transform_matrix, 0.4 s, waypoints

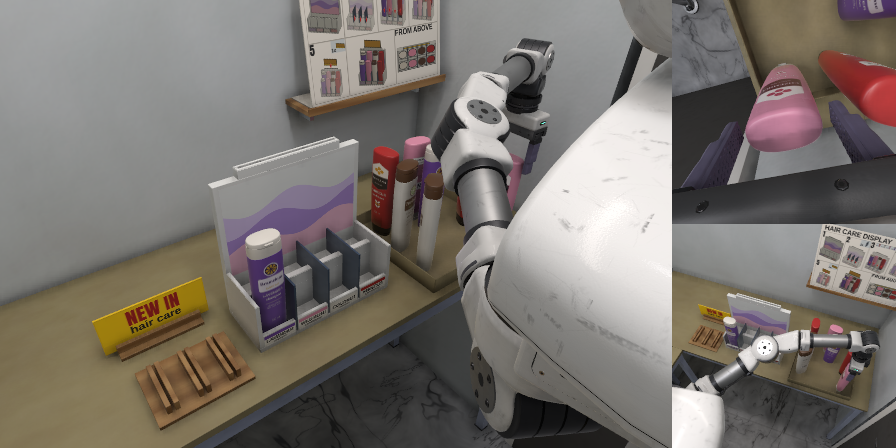R 542 -612 217, 0 0 -100, 97 -23 0, 82. Base. Camera 181 352 701, 56 -61 -57, -74 -68 0
matrix: 0.226 0.974 -0.005 0.542 0.974 -0.226 0.000 -0.612 -0.001 -0.005 -1.000 0.217; gripper: 0.082
base: 0.000 0.000 0.000

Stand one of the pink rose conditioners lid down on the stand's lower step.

matrix: 0.226 0.974 -0.005 0.542 0.974 -0.226 0.000 -0.613 -0.001 -0.005 -1.000 0.215; gripper: 0.076
